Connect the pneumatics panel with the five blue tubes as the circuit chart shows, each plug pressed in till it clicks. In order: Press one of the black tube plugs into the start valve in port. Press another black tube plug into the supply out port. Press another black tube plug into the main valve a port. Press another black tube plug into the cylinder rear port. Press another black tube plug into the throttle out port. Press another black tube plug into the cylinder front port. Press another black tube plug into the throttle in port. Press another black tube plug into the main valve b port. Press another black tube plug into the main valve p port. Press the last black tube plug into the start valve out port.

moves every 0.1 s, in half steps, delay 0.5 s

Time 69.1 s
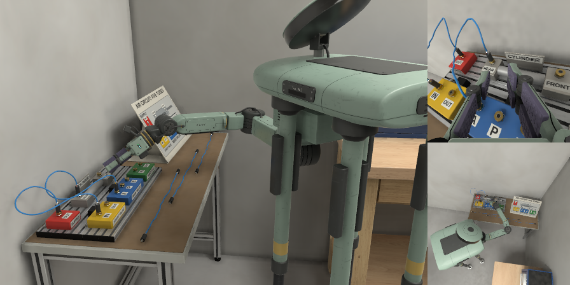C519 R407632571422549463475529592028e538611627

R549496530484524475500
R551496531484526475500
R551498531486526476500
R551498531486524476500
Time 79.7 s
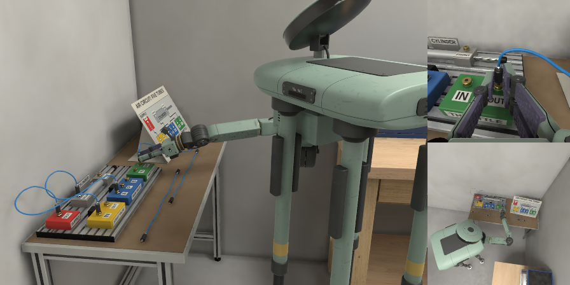C519 R427642617406534501501500600013e574617631

R499522502
R499514502498502495500
R500506500499502497500e497490501
R500504500e497490501
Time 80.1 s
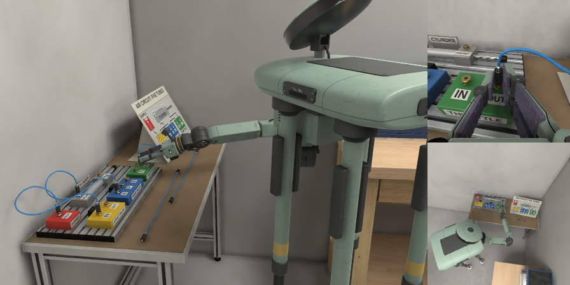C519 R427644617406534501501500600013e574619631

Re497492501
hold
hold
R502498501
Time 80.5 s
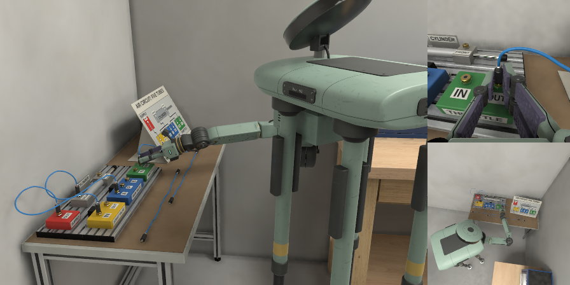C519 R427645617406534501501500600013e574620631

R502494501
hold
hold
R502494501501500503515
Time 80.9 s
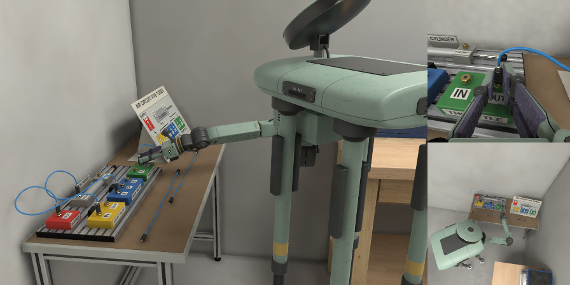C519 R427645617406534501502500600013e574619631

hold
R500498500500500500500
hold
R500502500
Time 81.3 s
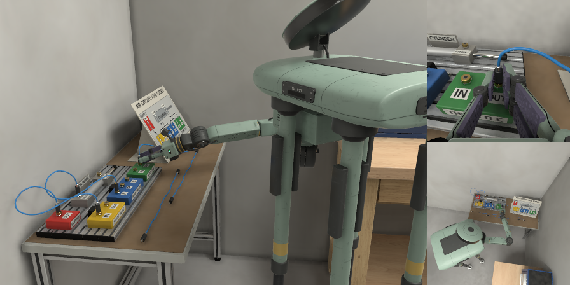C519 R427644617406535501502501600013e573618631

hold
R509496500
R525488500
R541476505502498497500
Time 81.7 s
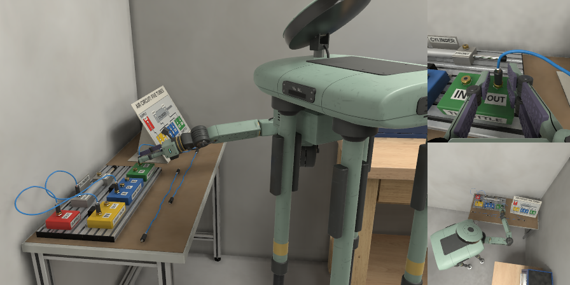C519 R427643617406534501502500600028e574618631

R549470511505494491500
R542474515505494487508
R527484513504494489500
R516492512505494491500e500410484
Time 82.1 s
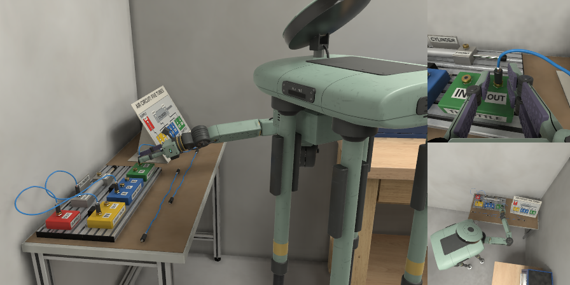C519 R428643617406535501502500600028e574617631

R513494510505494491500e490416481
R513492510503496490500e488414477
R514494508503496490500e485416473
R514494508505494491500e484426472
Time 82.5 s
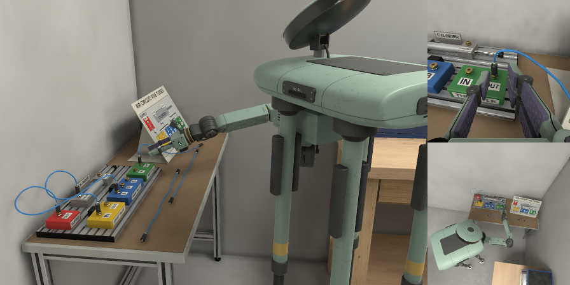C519 R438637619409540500498497600030e582600629

R515490518507494488500e502468485
R527484534511492481500
R538484542513486473500
R542484551515484469500
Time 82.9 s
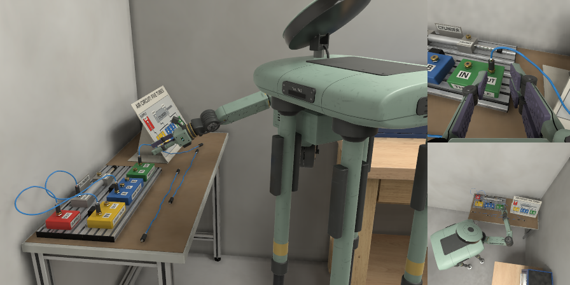C519 R441636622411546498494494600036e581582625

R539486549515484469500
R538490554515484469500
R537492556515484469500
R534494558513484468500
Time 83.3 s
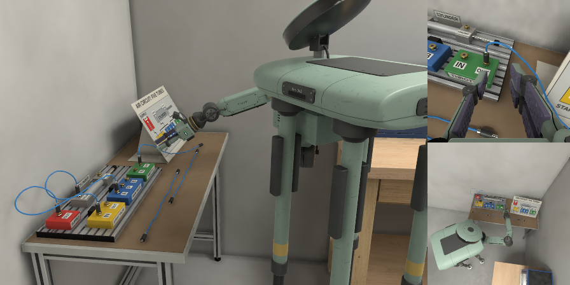C519 R445633627418557496488488599036e583576623

R532492557515484469500
R533494560515484469500e463492504
R533496560516486468500e458504509
R529500562516486468500
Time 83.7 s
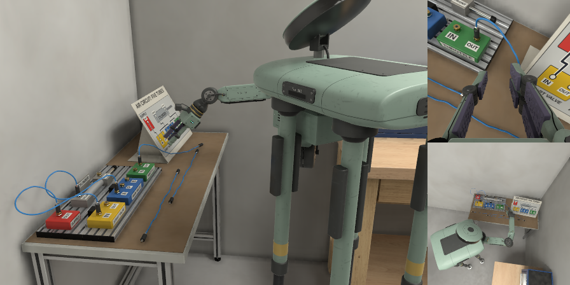C519 R454630639433574495472482594036e584582625

R527502561517486470500
R529500562518484469500
R528498564518484469500e444494501
R526502563518486469500
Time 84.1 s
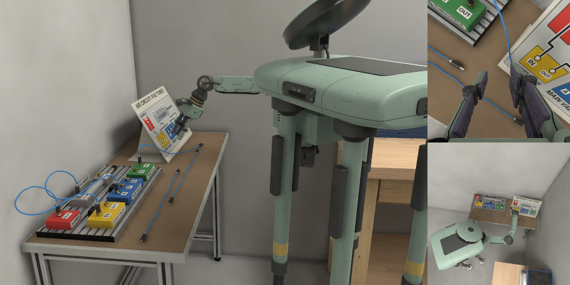C519 R461629651452587496456480588036e578580625

R525504565516486468500
R524504567518486469500
R524506567518484469500
R524508567518484469500
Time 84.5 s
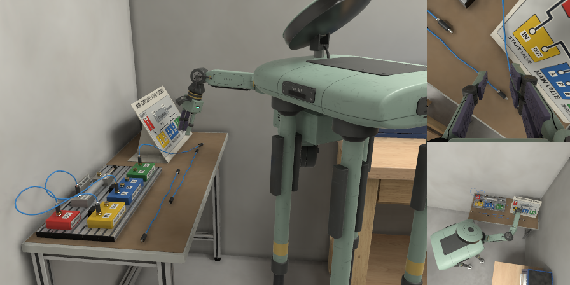C519 R468628665472596502442481579036e568578626

R520512566518486469500
R518518565518486469500
R514526556516486472500
R510530540514490480500
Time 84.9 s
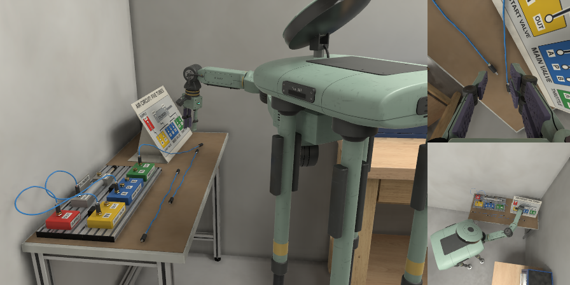C519 R473629678493599512430487570036e555578625

R505528524510494487500
hold
R500504504
hold
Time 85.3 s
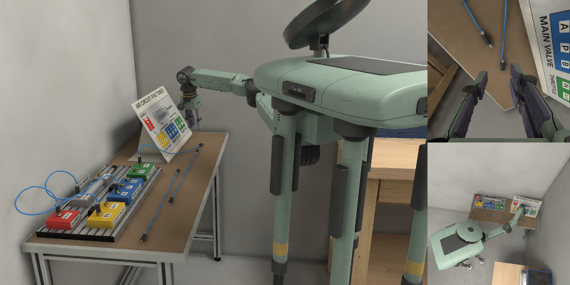C519 R477632692513596523420497560036e542581623

hold
R505520512500500500490
R511540525
R511560529500498500500
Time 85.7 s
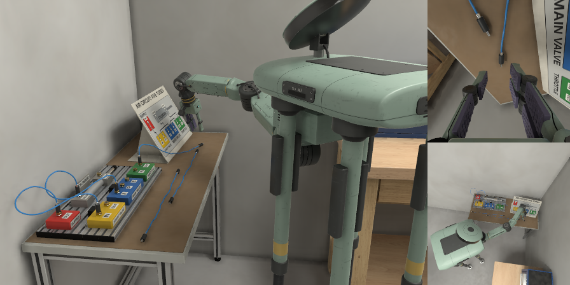C519 R478637696520594528418500557036e537584623

R509566526502498501500
R506562515
R503550506
R501536503
R502528501
